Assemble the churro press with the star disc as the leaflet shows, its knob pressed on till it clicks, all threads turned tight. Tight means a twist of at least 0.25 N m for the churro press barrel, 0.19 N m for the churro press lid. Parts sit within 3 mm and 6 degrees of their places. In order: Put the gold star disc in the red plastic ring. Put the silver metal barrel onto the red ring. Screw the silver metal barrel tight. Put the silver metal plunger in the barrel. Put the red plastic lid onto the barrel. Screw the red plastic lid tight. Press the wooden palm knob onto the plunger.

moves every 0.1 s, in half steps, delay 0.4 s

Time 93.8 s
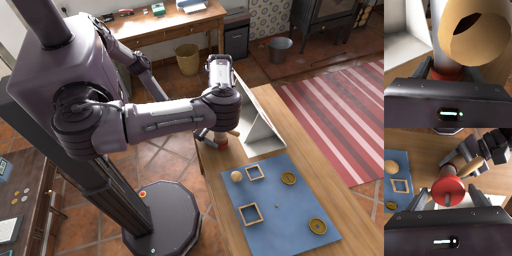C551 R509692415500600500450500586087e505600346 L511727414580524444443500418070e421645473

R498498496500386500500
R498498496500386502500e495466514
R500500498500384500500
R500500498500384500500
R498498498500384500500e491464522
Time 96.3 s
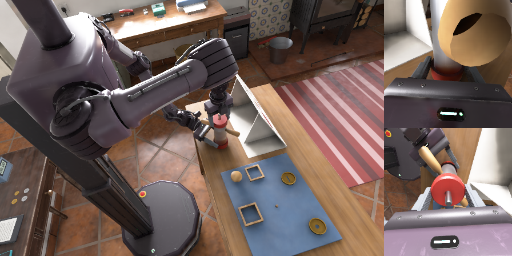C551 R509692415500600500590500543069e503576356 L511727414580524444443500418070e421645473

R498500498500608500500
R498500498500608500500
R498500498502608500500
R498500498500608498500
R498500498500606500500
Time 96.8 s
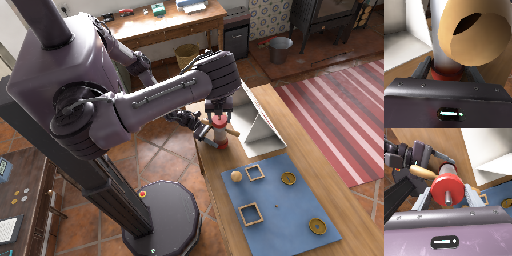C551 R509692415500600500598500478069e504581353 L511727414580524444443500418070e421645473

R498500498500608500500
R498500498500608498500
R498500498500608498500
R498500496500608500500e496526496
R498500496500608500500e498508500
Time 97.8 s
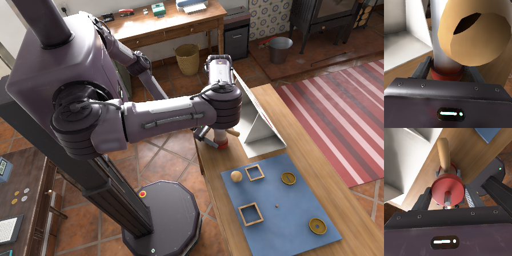C551 R509692415500600500434500425069e506598346 L511727414580524444443500418070e421645473

R498500496500608500500e500498506
R498500498500610500500e498502504
R498500498500610500500
R498500496500608500500e498516500
R498500496500580500500
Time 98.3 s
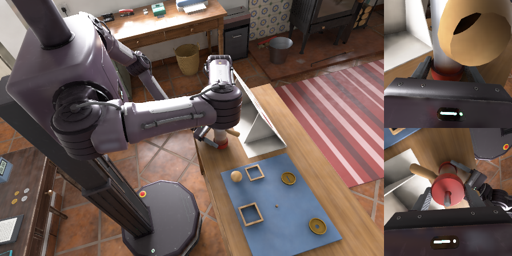C551 R509692415500600500401500517069e506598346 L511727414579524444442500418070e421645473

R500498498500548500500
R500498500500526500500
R500498498500512500505
hold
hold
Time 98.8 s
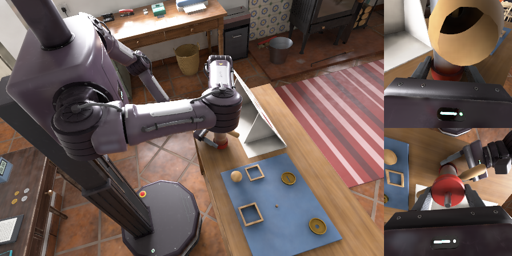C551 R509693415500600500447500585069e505600345 L511727413579524443441500419070e421645474

hold
hold
hold
R498498498500504498521
hold
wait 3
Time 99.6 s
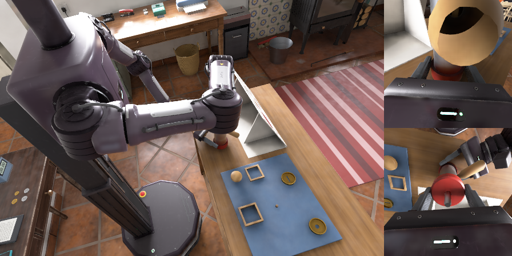C551 R509692415500600500453500588069e505601345 L511727413579524443441500419070e421645474

hold
R500490498
R500474498e504474502
R498452498e508450502
R498432498e510432504
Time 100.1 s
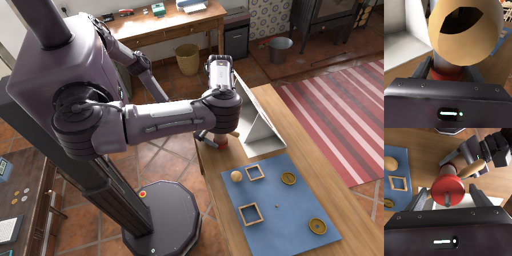C551 R509692415500600500454500589090e505601345 L511727414580524444443500418070e421645473

R499432488500484502482e508420496 Le500502498
R499442472498456502500e505410488
R500462454498430504500e503422478
R499486440496412504500e501448474
R499500436496402504500e501462470
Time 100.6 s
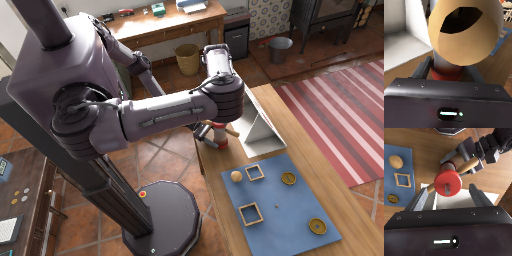C551 R509681415501600500453500588090e507591345 L511727414580524444443500418070e421645473

R499506436496400502500
R501504436494400502500
R501504436494398500500
R501504436494398500500
R501504436494398498500
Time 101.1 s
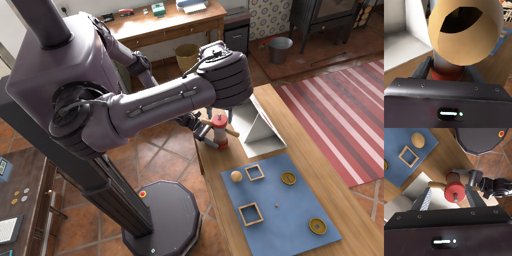C551 R509675401499600497405500531072e508573338 L511727414580524444443500418070e421645473

R501508438494398496500
R501514436492398492500
R501522438491404488500e504516452
R501528444491414482500e511554436
R500538448493424476500e507566428
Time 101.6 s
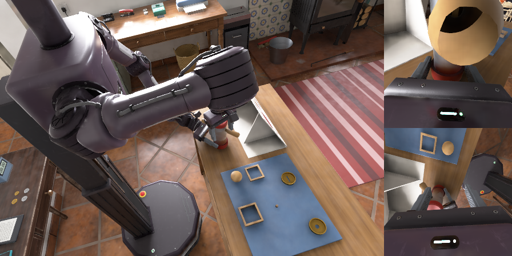C551 R510677384506600493421500438072e507565329 L511727414580524444443500418070e421645473

R502544454497432470500e499572426
R500544462499442468500e490572421
R499540470503454470500e482560419
R497540476505462472500e477542427
R497538478507466474500e473524429
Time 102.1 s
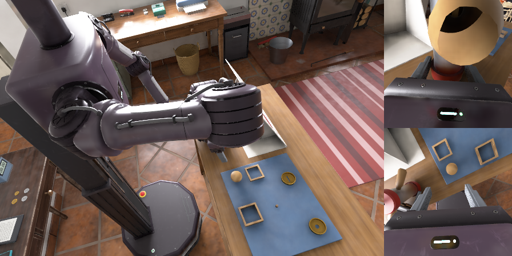C551 R511685369528596499493501400072e508572315 L511727414580524444443500418070e421645473

R497530484507472480500e471518439
R497524486509478482500e467526440
R496524490511478482500e457544434
R501522488509478482500e453554440
R503526484509476480500e456556456
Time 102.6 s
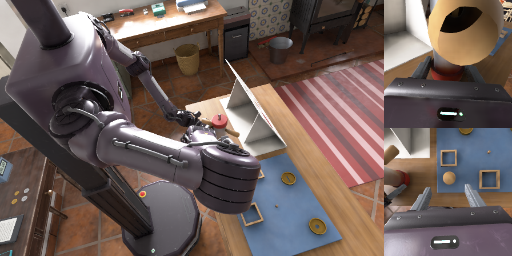C551 R510696361549586517532500405072e503586294 L511727414580524444443500418070e421645473

R505542486515470477500e467558476
R508550490517470477500e480554495
R512544501513478483500e490546508
R514538511508488490500e494538510
R513532515e494532508
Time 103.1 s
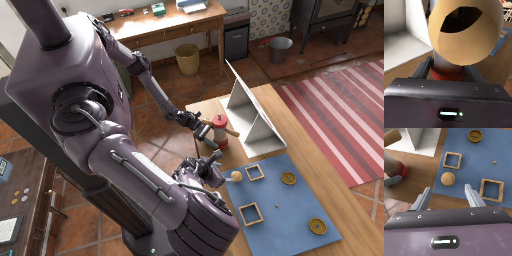C551 R510704357556576534552500415072e492597278 L511727414580524445443500418070e421645473

R509524512e494524506
R504510506e496512502
hold
hold
hold
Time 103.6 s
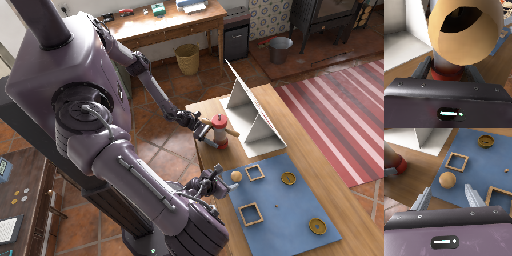C551 R513716358558566547563500422072e488609279 L511727414580524445443500418070e421645473

hold
hold
R498500502
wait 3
R510508508e500508504
R519520517e498518508
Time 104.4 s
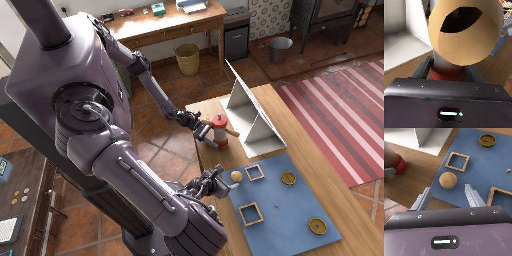C551 R514716358558566547563500422072e488611279 L511727414580524445443500418070e421645473

R523526521e495526512
R523526521e495528514
R523524519e493526512
R521524519500500500460e493526512
R517522517500500500460e497522516
R513516513500500500460
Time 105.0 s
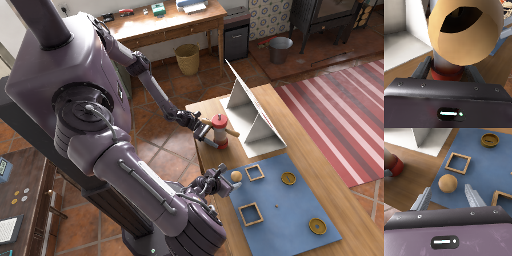C551 R518720361558566547563500422072e487615281 L511727414580524445443500418070e421645473

R508508506500500500460
R502502502498500500460
R498500500498500500490
R498500500500500500490
R498500500500500500490
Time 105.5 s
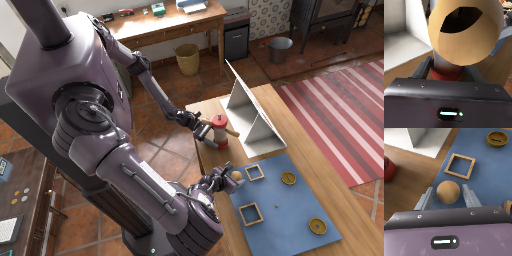C551 R523727366558566547563500422053e486621285 L511727414580524445443500418070e421645473

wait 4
R498484500
R498466502500498500500
R500444506
R497428512500494500500
R499414522500490500500
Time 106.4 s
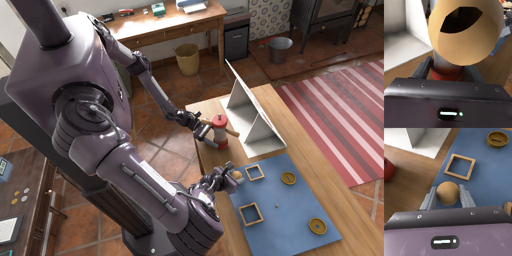C551 R524727366558567547563500422045e486621285 L511727414580524445443500418070e421645473

R499408532500486500500
R496404538502484500500
R494404540502482500500e503450480
R492404542500480500500
R490406546500480500500
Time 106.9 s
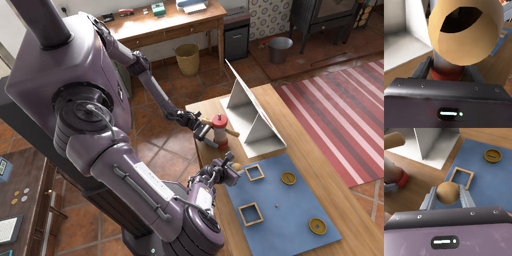C551 R523711369556567549567500425045e486612278 L511727414580524444443500418070e421645473

R484410551500478500500
R477414555500476500500
R469426559500476500500
R465446560500476500500
R469474555500480500500
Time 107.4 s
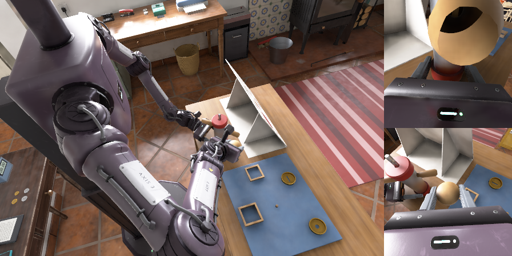C551 R522685380547566559578500438045e486599272 L511727414580524444443500418070e421645473

R480498547500488500500e532502540
R490510536
R495516524500498500500
R495512512
hold
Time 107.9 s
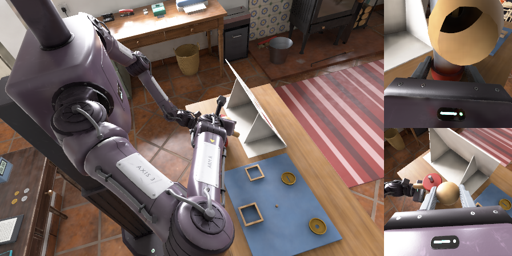C551 R514668396533567567590500456045e491595277 L511727414580524444443500418070e421645473

hold
hold
hold
R495500518
R492502536
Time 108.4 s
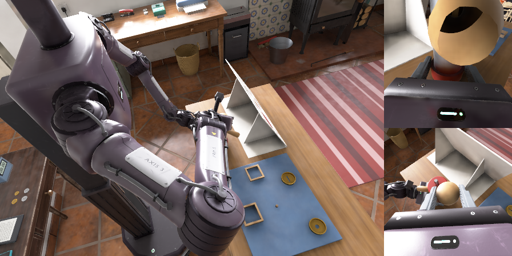C551 R513671402531567568591500459045e495597282 L511727414580524444443500418070e421645473

R492502550
R489500558
R490502552
R492504538
R495508522
R496512508
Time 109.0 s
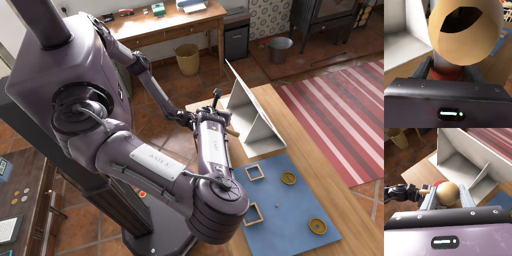C551 R512671408531567568591500459045e499599289 L511727414580524445443500418070e421645473

R498514500
R498512498
R498512498
R498510500
R498506500
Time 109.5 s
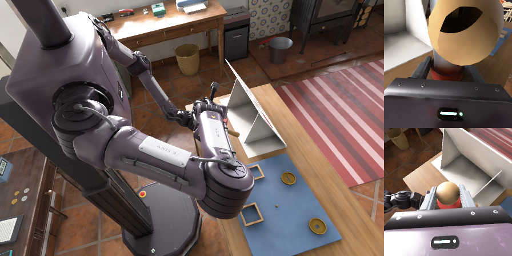C551 R511674417531567568591500458045e502602298 L511727414580524444443500418070e421645473

hold
hold
hold
hold
R498504498
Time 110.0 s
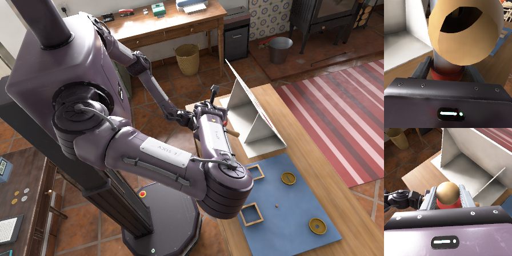C551 R511677418531567568591500458045e502604298 L511727414580524444443500418070e421645473

R498508498e504496508
R498510500e504498506
R500508500
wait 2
R498512498
R498516498
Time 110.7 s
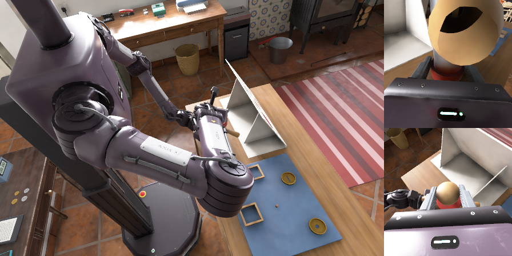C551 R511678418531566568591500459045e502603299 L511727414580524444443500418070e421645473

R498522498
R498526498
R498526496
hold
hold
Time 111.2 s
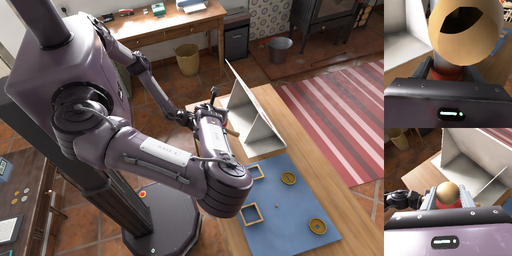C551 R511678418531566569591500459045e502604299 L511727414580524445443500418070e421645473

R498518496
R498512496
R498506498
R498502498496500502529 L498500498500500500528
R498500498
hold
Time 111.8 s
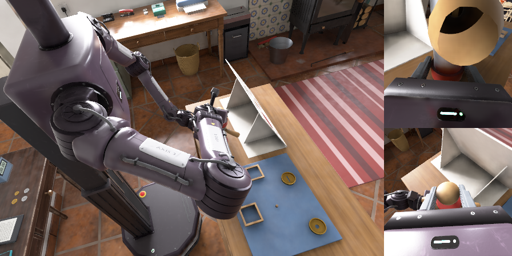C551 R511678418532565569591500458045e502604299 L511727414580524445443500418070e421645473

hold
hold
hold
R496496496 L496496500
R493486486 L486496507
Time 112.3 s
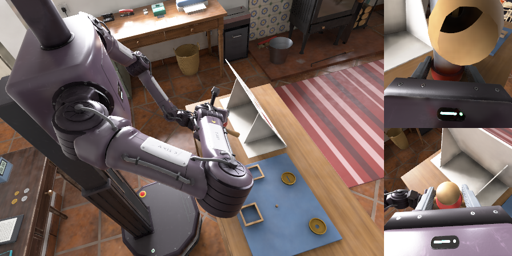C551 R511679418531567568591500459065e502604299 L511727414580524445443500418074e421645473

R487476475 L475496517
R480466465 L463492524502500500500
R476458455 L455488528502500502500
R475454445 L450482532504500506500
R473454441 L450478534506500508500
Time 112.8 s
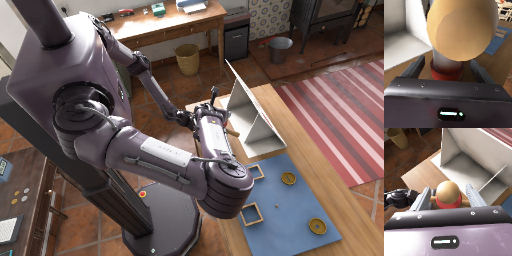C551 R511677416531567568591500458074e502603297 L510727414580524445443500418098e420645474

R469456439 L448470536507500512500
R471458439 L446466536511502517500
R476468451 L448464536511502517500
R483478469 L452468532511500515500
R493490486 L463476522508500510500
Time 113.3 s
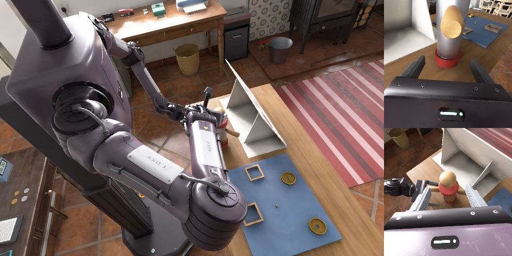C551 R504666403531567568591500458074e495596283 L498723422579529446443500418098e413637485

R498498496 L477484515504500508500
L488492507
hold
hold
R496498498
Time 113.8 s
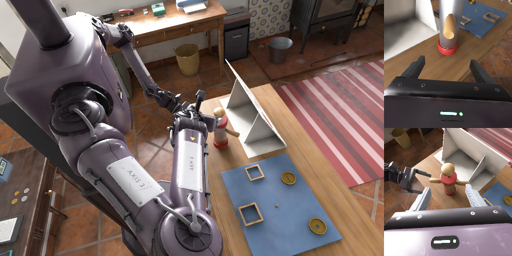C551 R499658392531567568591500459074e485592271 L485714431574545449443500418098e405621498

L498498498502500500500
hold
hold
R498500498 L500500500
hold
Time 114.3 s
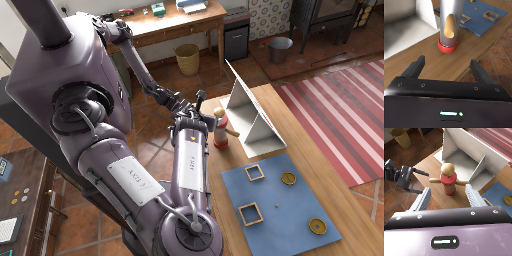C551 R499659392531567568591500459074e485592271 L483714432572547449443500418098e404619500

hold
hold
hold
hold
hold
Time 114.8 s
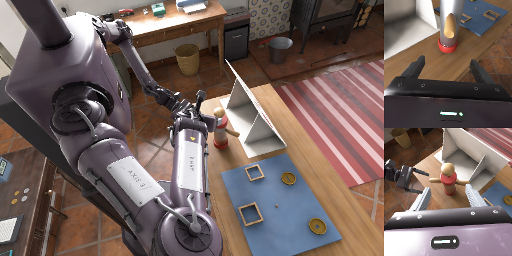C551 R499659392531567568591500459074e485592270 L484714432572547450443500418098e404619500

hold
hold
hold
hold
hold
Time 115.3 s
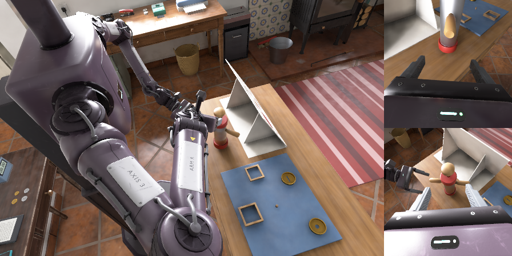C551 R499659392531567568591500459074e485592270 L484714432572547450443500418098e404619500

done
